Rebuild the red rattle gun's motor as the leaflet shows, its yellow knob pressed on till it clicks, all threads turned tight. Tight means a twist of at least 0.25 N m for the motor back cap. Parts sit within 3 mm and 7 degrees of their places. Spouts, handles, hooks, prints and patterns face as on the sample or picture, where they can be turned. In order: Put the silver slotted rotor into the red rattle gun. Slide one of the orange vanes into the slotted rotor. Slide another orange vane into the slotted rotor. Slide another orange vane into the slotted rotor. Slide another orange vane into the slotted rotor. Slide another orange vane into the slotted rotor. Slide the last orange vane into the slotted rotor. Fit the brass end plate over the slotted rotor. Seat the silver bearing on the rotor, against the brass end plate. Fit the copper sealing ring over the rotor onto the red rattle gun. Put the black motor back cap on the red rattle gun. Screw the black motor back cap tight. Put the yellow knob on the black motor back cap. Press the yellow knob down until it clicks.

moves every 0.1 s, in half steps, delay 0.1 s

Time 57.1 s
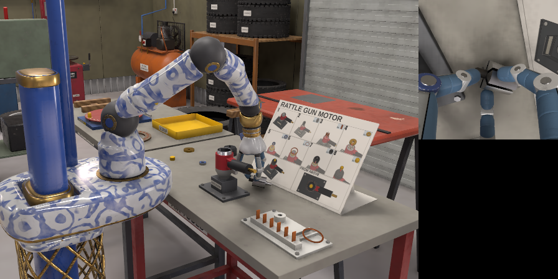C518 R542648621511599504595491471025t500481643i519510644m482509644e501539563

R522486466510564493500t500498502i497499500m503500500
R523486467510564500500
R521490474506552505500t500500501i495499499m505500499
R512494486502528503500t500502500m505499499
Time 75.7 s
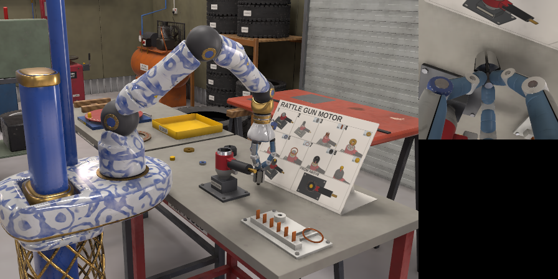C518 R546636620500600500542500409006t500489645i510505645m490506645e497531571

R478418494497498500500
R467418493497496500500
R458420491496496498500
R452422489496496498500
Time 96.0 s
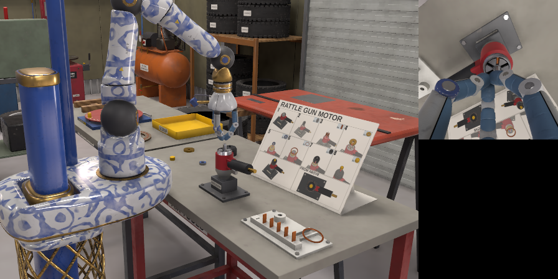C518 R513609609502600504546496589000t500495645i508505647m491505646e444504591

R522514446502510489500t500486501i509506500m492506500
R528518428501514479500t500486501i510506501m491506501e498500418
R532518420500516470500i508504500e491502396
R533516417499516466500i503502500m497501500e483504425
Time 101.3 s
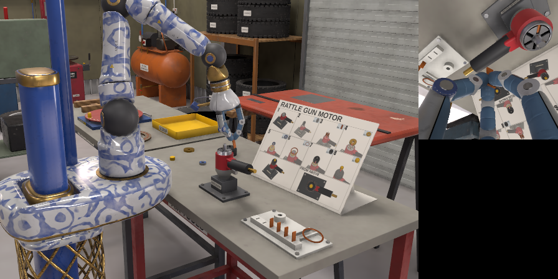C518 R519603595521598503553486584000t500493646i507504646m493503646e434507608

R475518569499486526500e531494479
R486534541501490514500
R495536516
R500522503
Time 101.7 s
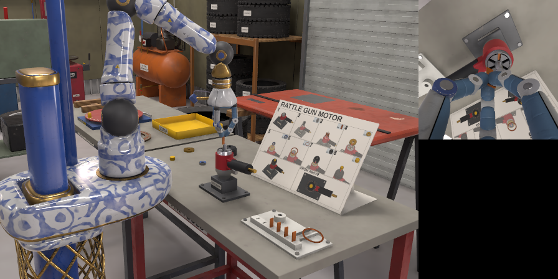C518 R513607609503600503547496588000t500493646i507504646m493503646e439506605

hold
hold
hold
R498502501500502500500
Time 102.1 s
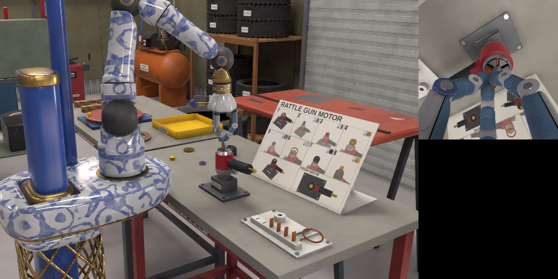C518 R513610609503600504546495589000t500493646i507504646m493503646e441506604

R500508503498504501500
R501510502498504501500
R501512502m512496493
R500512500
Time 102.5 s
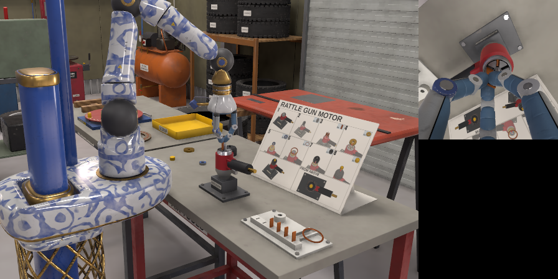C518 R513611610502600503548496588000t500493646i507504646m493503646e442506606

R500510500
R502510499500498500500
R500512500
R500512500500496500500
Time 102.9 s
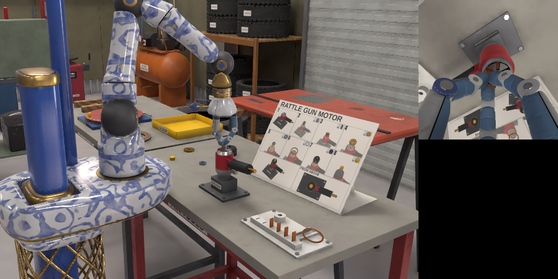C518 R513614610502600503548496588000t500493646i507504646m493504646e443507607

R500510500
R502510499
R500512500
R500512500
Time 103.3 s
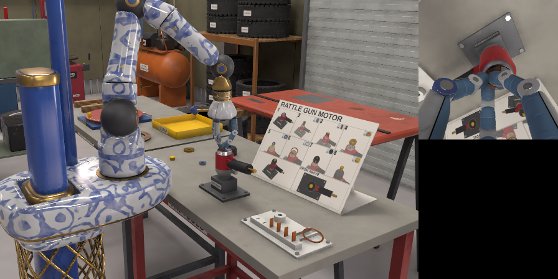C518 R513616610502600503546496589000t500493646i507504646m493504646e445507609

hold
hold
hold
Rt500504498i492497496m507497496
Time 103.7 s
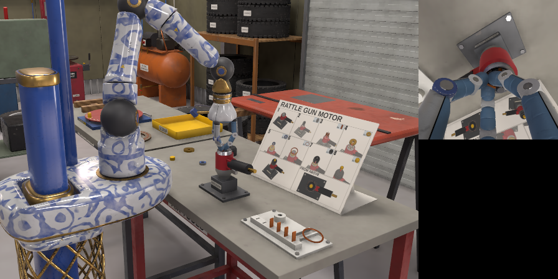C518 R513618610502600503546496589000t500493646i507504646m493504646e446508610

R500498500t500501500i499500500m501500500
Rt500499500i501500500m499500500
R499496498t500498500i501501500m499501500
Rt500498499i501501499m499501499
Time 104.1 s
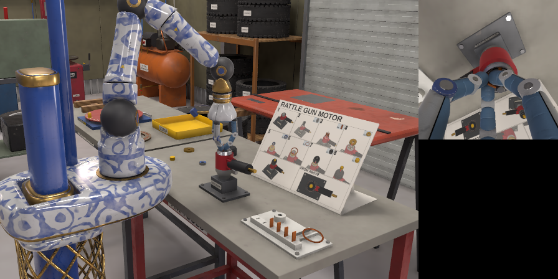C518 R513617610502600503546496589003t500492646i508504647m491504647e445508610

Rt500497499i502501499m498501499
Rt500492500i507504499m493504499
Rt500491501i508505500m492505500
hold
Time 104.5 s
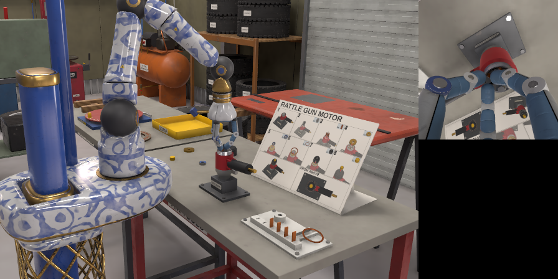C518 R513617609502600503546496589012t500486645i512507646m488506646e445508609

R502488496t500496501
R504470489
R513466468502506493500
R525480441502512483500
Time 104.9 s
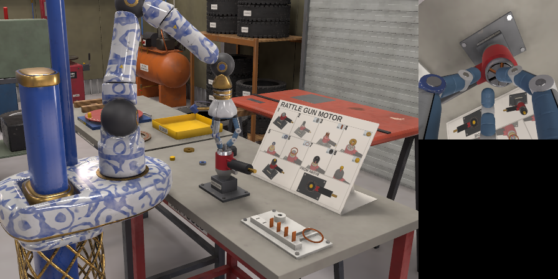C518 R514613608503600504546496589024t500480647i517510646m483510646e444507607

R533496422502514473500
R532508420499514468500
R533514417497516470500
R536520412493520475500e516496465
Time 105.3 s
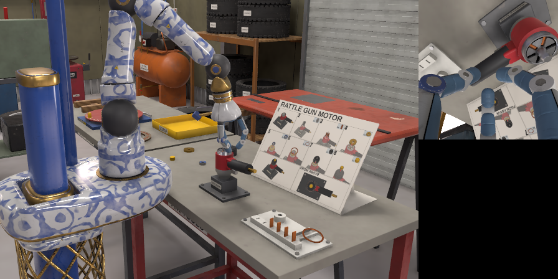C518 R521613592521598504553485583024t500480647i517510646m482510646e441505598

R532524420493518485500e524496416
R526514442496514491500e517500384
R523506460498510494500
R520508467499508496500
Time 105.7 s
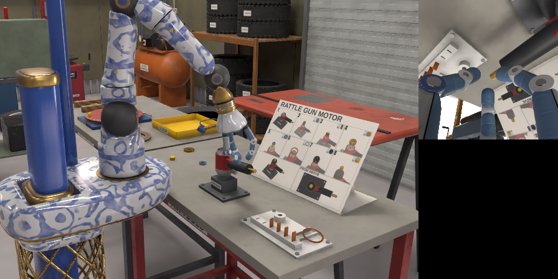C518 R527616577531595498561482577024t500480647i517510646m482510646e445504581

R519512468499508498500
R519514458497510500500
R527522437496514498500
R538532418497520500500
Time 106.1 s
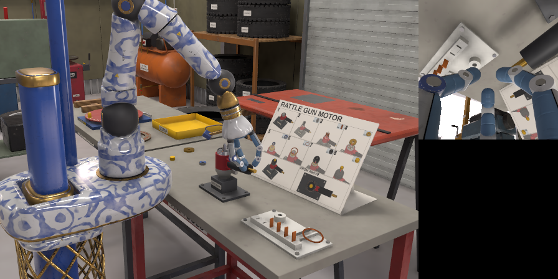C518 R531619569532595495566482573024t500480647i517510646m482510646e449506570

R542540413502520509500
R540542414503520518500
R537540424507518525500
R532540436509514528500
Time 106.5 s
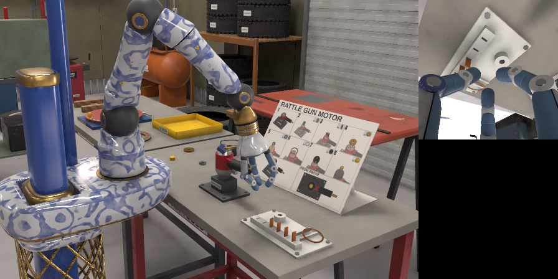C518 R539628551522597493577487563024t500480647i517510646m482510646e461513555

R529548443510514530500
R524554449509512526500
R516554468505510516500
R506544485502506506500
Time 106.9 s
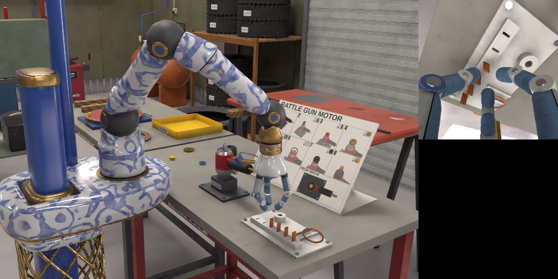C518 R544638540502600500583498555024t500480647i517510646m482510646e475527541

R502524496
hold
hold
hold
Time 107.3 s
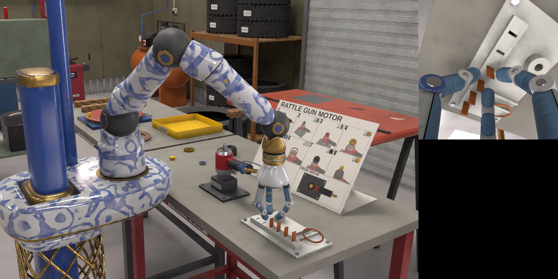C518 R545643539501600500584499554024t500480647i517510646m482510646e479532539

hold
R498508501t500504500i497498500m503499500e502508493
R497518500t500505500i496498500m504498500
R499522498t500505500i496498500
R500516500t500505500i496498500m504498500
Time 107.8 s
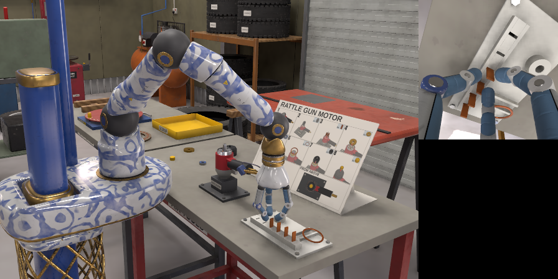C518 R544645538501600500585499553019t500483647i515509646m484509646e479533538

R500508503t500505500i496498500m504498500
Rt500505500i496498500m504498500
Rt500505500i496497500m504498500
Rt500505500i496497500m504498500
